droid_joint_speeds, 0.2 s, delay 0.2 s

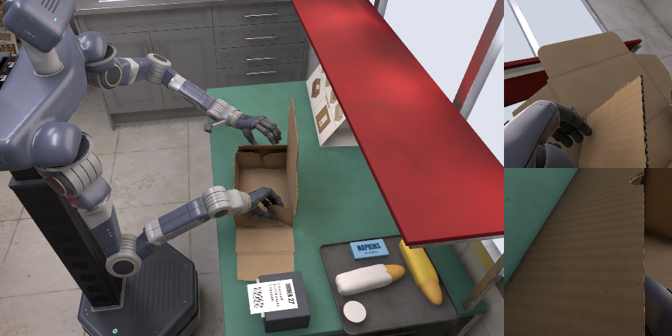R joints 36 17 -41 100 28 -60 -75, 563 -159 23, 64 -25 -73, 37 93 1, 0, tips 8 40 123, 22 55 125, 3 51 126, -12 50 121, -28 49 109. L joints 56 60 -106 86 36 19 29, 576 65 105, 53 -63 -57, -45 36 -82, 66, tips 14 -4 124, 20 -86 126, 4 -85 126, -12 -86 122, -26 -81 111. Torso joints 582. Base. Camera 424 -879 982, 7 69 -72, 99 -12 -1

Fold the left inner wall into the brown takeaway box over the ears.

[0.00, 0.00, 0.00, 0.00, 0.00, 0.00, 0.00, 1.00, 0.000, 0.000, 0.000, 0.000, 0.000, 0.000, 0.000, 0.000, 0.000, 0.000, 0.000, 0.000, 0.000, 0.000, 0.000, -0.51, 0.48, -0.33, -0.66, -0.46, 0.96, 0.37, 0.75, 0.007, -0.108, -0.025, 0.000, 0.056, -0.010, 0.000, 0.026, -0.006, 0.000, 0.012, 0.000, 0.001, 0.012, -0.001, 0.000, 0.000, 0.000, 0.00]
